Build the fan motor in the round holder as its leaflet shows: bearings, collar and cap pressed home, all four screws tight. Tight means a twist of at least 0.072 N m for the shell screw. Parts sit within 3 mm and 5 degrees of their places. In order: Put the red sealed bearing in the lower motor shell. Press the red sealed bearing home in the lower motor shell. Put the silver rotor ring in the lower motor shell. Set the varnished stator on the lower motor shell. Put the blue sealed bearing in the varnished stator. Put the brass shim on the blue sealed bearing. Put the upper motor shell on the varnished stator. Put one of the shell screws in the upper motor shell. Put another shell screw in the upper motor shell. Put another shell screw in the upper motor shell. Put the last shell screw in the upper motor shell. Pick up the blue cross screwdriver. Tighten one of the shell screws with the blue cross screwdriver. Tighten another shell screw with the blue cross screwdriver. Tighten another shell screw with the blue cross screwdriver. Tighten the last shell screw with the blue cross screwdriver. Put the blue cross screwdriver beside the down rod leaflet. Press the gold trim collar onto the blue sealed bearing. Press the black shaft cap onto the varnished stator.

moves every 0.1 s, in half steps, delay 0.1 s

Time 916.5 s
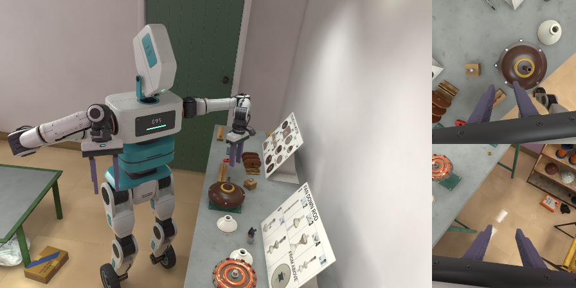C530 R425683466516591463406503467056e348657491 L548716586504600495436499423043e553664662

L541504601500486496500
L541504601500486496500
Re500500500 L542506604500486496500e430526578
L542506604500488496500e428530568
L541506601497488496500
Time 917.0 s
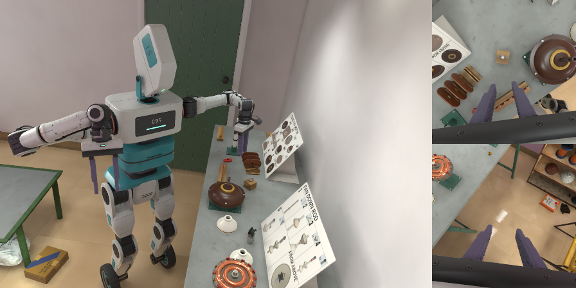C530 R425683466516591463406503467056e348657491 L559716614509599494447500415037e535669688

L541504601500486496500
L541504601500486496500
L541506601500486496500
L543508602500486496500
L541506597501488494500
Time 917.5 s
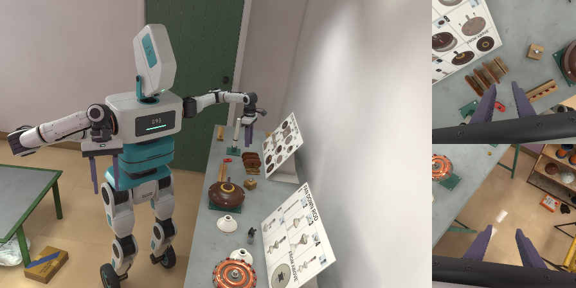C530 R425683466516591463406503467056e348657491 L570718641513599493458499409037e516674701

L537504590501488494500
L529504571500490496500
L520502547
L511500523501498498500
L504500506501498498500
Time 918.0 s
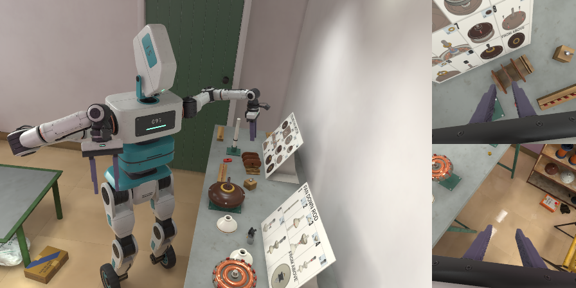C530 R425683467516591463405503467056e348657491 L579719663516598493466499406037e507675705

hold
hold
hold
B499500495
B497500487
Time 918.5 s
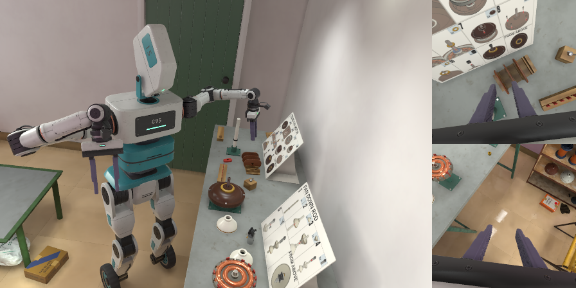C530 R425683466516591463405503467056e348657491 L580719663517598494467500406037e507675705

B494500477
R497500501 B491500468
B489500459
L501500498 B488501451
R498500499 B486501444
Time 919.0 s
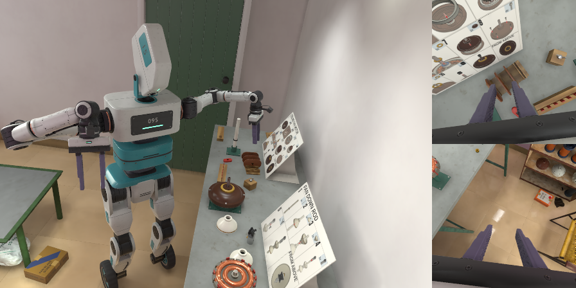C530 R409683470512591461403503477056e335657502 L582719651517598492458500409037e514675700

B484501437
L498500499 B482501431
B481501427
R499500502 B481501424
B480502421
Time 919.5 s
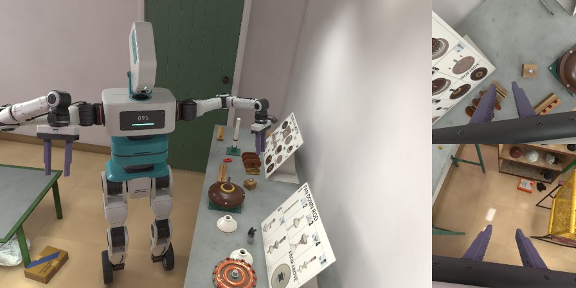C530 R372683486502591459400503501056e308657535 L584719619514598488437500423037e530675683

B480502420
B479502420
B480501420
B480501422
B481501426
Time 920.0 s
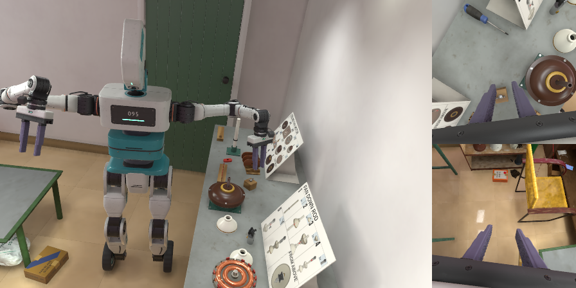C530 R334683518490591460405503531056e287657584 L576719580510598485416500445037e544675658

B482501431
B484501436
R501500498 B486501442
B487501449
R501500498 L502500501 B489501457
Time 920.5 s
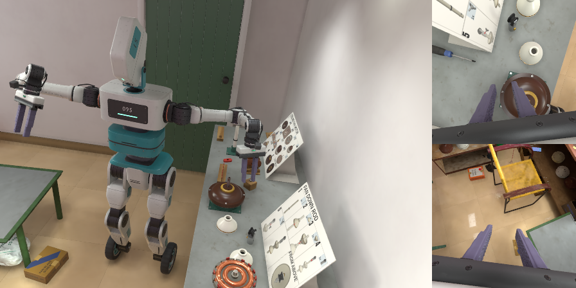C530 R309683552480591464416503554056e281657628 L559719551506598483405500468037e548675634

B491500465
R501500498 B494500474
L500500500 B496500484
R502500496 L502500501 B498500493
B496500500
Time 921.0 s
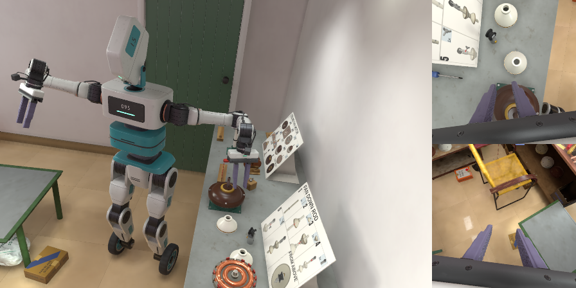C530 R302683570476591467423503564056e283657649 L550719539504598482402500480037e549675623

B490500504
B482500507
B474500509
B467500511
B460499514
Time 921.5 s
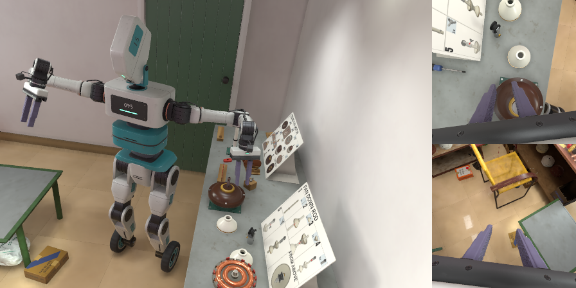C530 R305683574477591467422503563056e285656653 L554719548504598482402500478037e551675632

B453499516
B448499518
B443499520
L501500503 B439499522
B435499523
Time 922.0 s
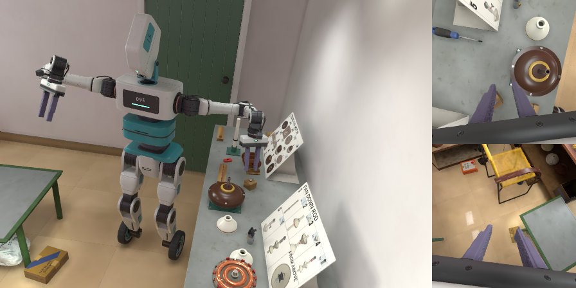C530 R318683592479591465418503558056e293656669 L568719581505598482404500472037e560675665

B433499524
B431498524
B429498525
B429498525
B430498525
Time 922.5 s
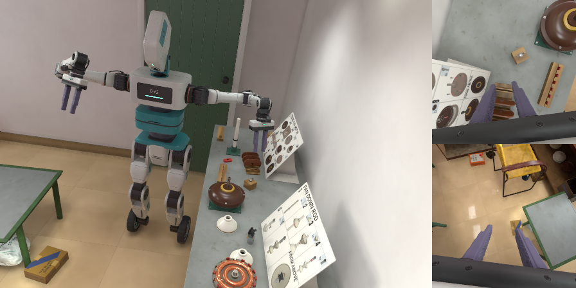C530 R334683618482591464414503550056e302656693 L584719631507598483407500464037e568675714

B432499524
B434499523
B437499522
B441499521
B446499520
